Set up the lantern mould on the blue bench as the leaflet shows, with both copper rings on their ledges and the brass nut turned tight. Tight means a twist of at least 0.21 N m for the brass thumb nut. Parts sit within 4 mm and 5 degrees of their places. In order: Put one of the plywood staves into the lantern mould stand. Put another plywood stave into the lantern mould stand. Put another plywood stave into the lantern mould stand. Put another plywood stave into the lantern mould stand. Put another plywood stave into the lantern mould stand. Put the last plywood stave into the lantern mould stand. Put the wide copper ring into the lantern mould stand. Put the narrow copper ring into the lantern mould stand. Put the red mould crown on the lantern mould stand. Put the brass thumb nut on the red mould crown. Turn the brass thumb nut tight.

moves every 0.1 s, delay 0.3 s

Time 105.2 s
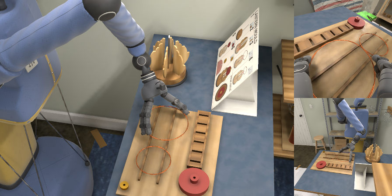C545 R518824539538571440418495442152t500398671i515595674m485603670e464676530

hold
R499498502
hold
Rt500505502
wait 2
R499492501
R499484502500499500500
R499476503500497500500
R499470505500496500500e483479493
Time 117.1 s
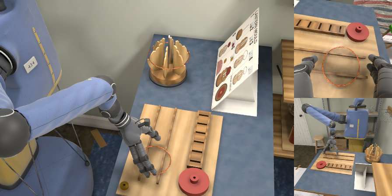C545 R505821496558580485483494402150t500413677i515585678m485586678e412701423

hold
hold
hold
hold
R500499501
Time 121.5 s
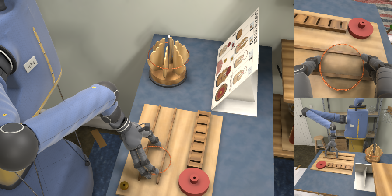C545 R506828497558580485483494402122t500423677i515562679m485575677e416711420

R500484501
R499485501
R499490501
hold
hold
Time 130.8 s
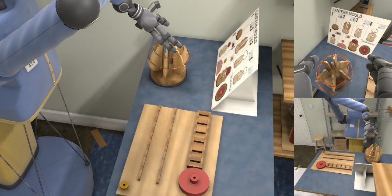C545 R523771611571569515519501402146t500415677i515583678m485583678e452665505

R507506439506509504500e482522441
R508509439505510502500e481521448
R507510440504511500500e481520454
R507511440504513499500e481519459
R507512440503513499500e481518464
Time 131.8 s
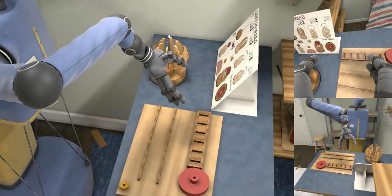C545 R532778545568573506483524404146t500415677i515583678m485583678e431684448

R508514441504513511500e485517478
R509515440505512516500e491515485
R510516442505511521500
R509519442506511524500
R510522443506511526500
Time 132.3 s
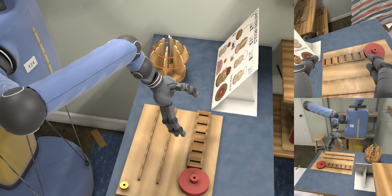C545 R536786513559581496458526413146t500415677i515583678m485583678e421693434

R510526446506511526500e527511513
R509531451505510524500e534506522
R507534462503509519500e533502525
R505533474501507514500e530507521
R502527486499504508500
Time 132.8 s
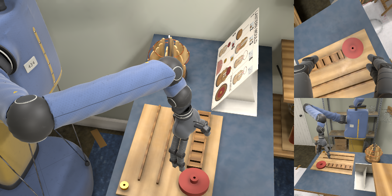C545 R540799482518598499434512426146t500415677i515583678m485583678e426699433

R500519494499502503500
R499511499499501501500
hold
R500501502
R500499502
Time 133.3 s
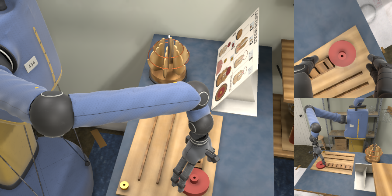C545 R542814472500600501426501432146t500415677i515583678m485583678e438702441

hold
hold
R500507501t500504500i500497500m500495500
R502516501t500505500i500496500m500494500
R503523501i500496500
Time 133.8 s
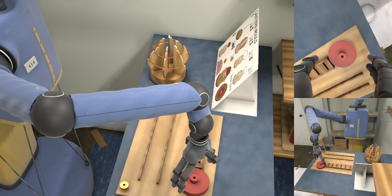C545 R542815472500600500426500432146t500415677i515583678m485583678e439703441

R503523501500500499500t500503500i500496500m500495500
R501519501t500502500i500496500
R499512501t500502500i500496500
R499504501t500503499
Rt500501501i500499500m500498501
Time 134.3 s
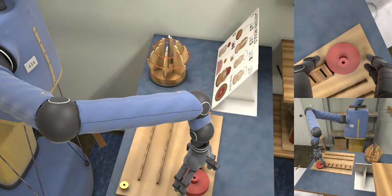C545 R543825472500600500426500432134t500421677i515578679m485576678e441708441

Rt500504501i500497500m500495501
Rt500500501i500500499m500499500
R499499501t500502499i500498499m500498499
Rt500503499i500496499m500497499
Rt500504499i500495500m500496500
Rt500504500i500494500m500494500
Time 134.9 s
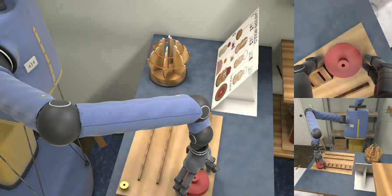C545 R543828472500600500426501432126t500424677i515573678m485572678e441710440

Rt500503500i500494500m500494500
Rt500503500i500494500m500495500
Rt500503500i500494500m500494500
Rt500504500i500494500m500494500
Rt500504500i500494500m500494500
Rt500504500i500494500m500501500
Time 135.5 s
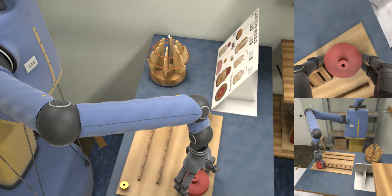C545 R543828472500600500426501432111t500430677i515564678m485564678e441710440

Rt500499500i500494500
Rt500503501i500497501m500496501
Rt500510501i500493501m500490501
Rt500517500i500489500m500486500
Rt500517500i500488500
Rt500518500i500486500m500486500
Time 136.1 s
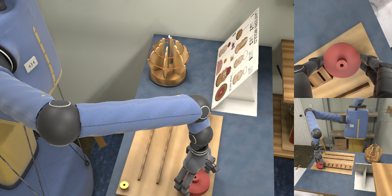C545 R543828472500600500426500432105t500432677i515558678m485562678e441710440

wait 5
R499497502
R499494502
R499489501
R499483501
R499476505500499500500e499488506
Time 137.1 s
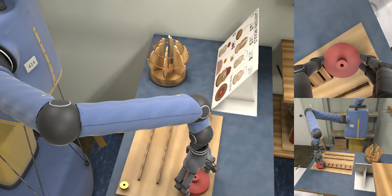C545 R543827472500600500426500432101t500434677i515557678m485559678e442710440

R497470512500497500500
R493467528499493500500
R489467543500489500500
R487470553500486500500
R486472556500485500500
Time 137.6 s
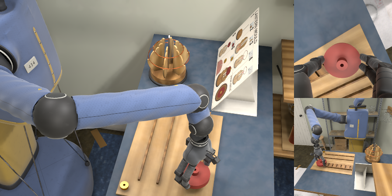C545 R542817475501600500428501430101t500434677i515557678m485559678e440704441

R486475558500484501500e508481521
R486476559500483501500e508481523
R485476560500482501500e508481524
R485476558500481500500e508483523
R486475559501480500500e506477528
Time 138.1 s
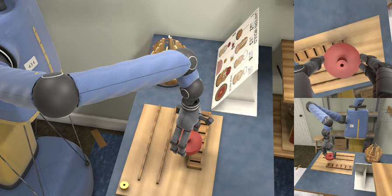C545 R536803502501600500449500414101t500434677i515557678m485559678e440694449

R486476559501481501500e503468536
R486476559501481501500e503470537
R486475559500480500500
R485476558501480500500
R485476557501480500500
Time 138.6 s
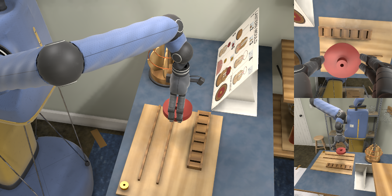C545 R528791533501600500481500402101t500434677i515557678m485559678e443680464

R486476558501481501500
R486476560500481501500
R486477559500482500500e503483538
R485476559501482500500e501483538
R485475558501483500500
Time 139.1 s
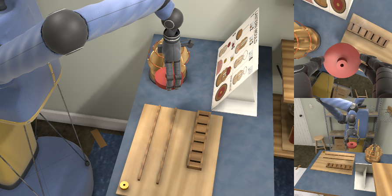C545 R521779563500600500517500401101t500434677i515557678m485559678e445669482

R486476557501484500500
R486479557501485500500
R487483555500487500500
R488489548500489500500
R490498538501492500500
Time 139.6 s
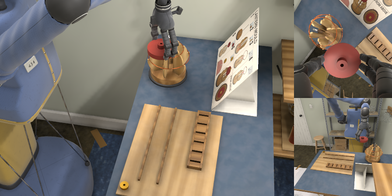C545 R514767593501600500547500412101t500434677i515557678m485559678e445659504

R494504523501496500500
R498508509501498500500
R499507503
hold
R498499501500500500500
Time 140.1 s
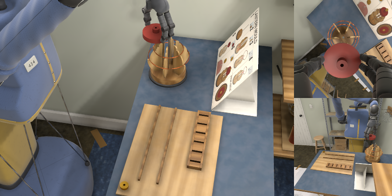C545 R509765612501600500560500420101t500434677i515557678m485559678e447657519

hold
hold
hold
hold
hold
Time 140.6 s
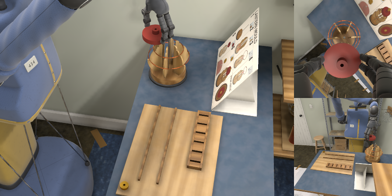C545 R509767613501600501560500420101t500434677i515557678m485559678e448658519

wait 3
R506500506
R514500512
R520501517499500500500
R523502518
R523503518
R521504516
R515505511
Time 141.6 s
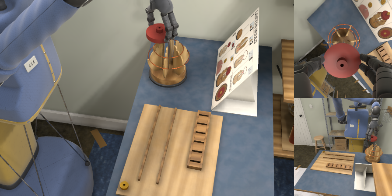C545 R514767616500600500560500420101t500434677i515557678m485559678e450659525

R507505507
R502503503
hold
hold
hold
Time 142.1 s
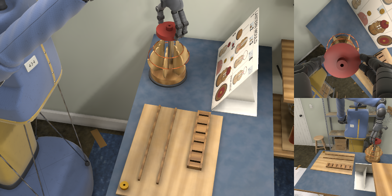C545 R524770623500600500560500420101t500434677i515557678m485559678e454662535

R499500501
R499502501
R499503501
R499504501
R498504501
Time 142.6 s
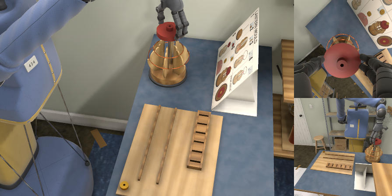C545 R524771623501600500560500420101t500434677i515557678m485559678e454663535

R498505500
R499505500
R499505500
R499504501499500500500
R499504501
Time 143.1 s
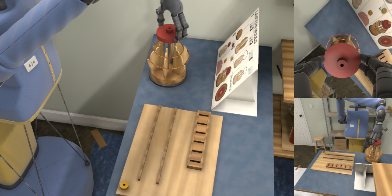C545 R524774623501600500560500420101t500434677i515557678m485559678e455664535

R499505501
R499505500
R499505500
R499505501
R499505501
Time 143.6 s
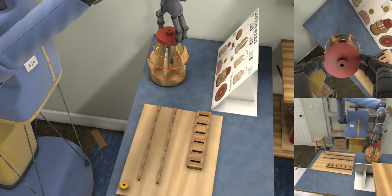C545 R524777623500600499560499420101t500434677i515557678m485559678e456665535

R499504501
R499504500
R499504500
R499505500
R499505501
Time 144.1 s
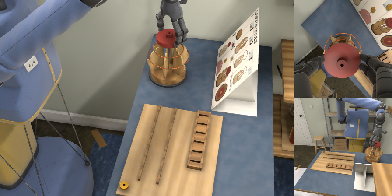C545 R524780623500600499560499420101t500434677i515557678m485559678e458667535

R499505501
R499504501
R499504501
R499505501
R499505501
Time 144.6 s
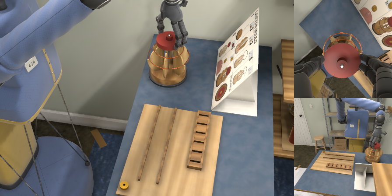C545 R524783623500600499560499420101t500434677i515557678m485559678e459668535

R499505500
R499503500
hold
R499502501
hold
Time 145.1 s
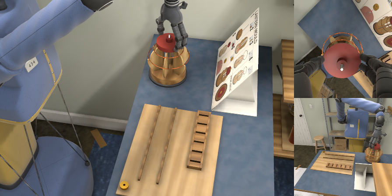C545 R524786623500600499560499420101t500435677i515557678m485559678e460670534

hold
R499499501
hold
hold
hold
R499499501
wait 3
Rt500513501i500491500m500490500
R499501500t500504500i500497500m500497500
R499502500t500499500i500501500m500501500
Rt500498500i500502500m500502500
R499502501t500497500i500503500m500504500
Rt500496500i500505500m500504500
Rt500492500i500513500m500510500
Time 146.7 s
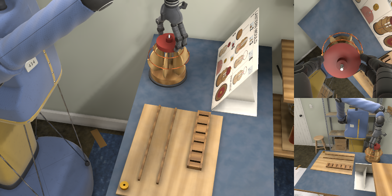C545 R524786623500600499560499420104t500433676i515558678m485560678e460670534

Rt500495500i500511500m500508500
Rt500499500i500507500
hold
Rt500502500
hold
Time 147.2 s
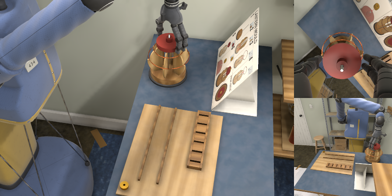C545 R524787623500600499560499420122t500426677i515571678m485570678e461670534

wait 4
R499498500
R499495501
R499490501
R499482501
R499478500
R499484500
hold
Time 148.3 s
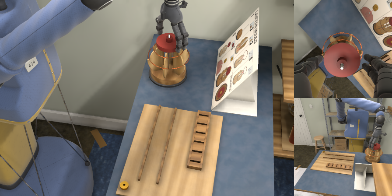C545 R524784623501600499560499420120t500428677i515571678m485571678e460669535

hold
R499500501
hold
hold
hold
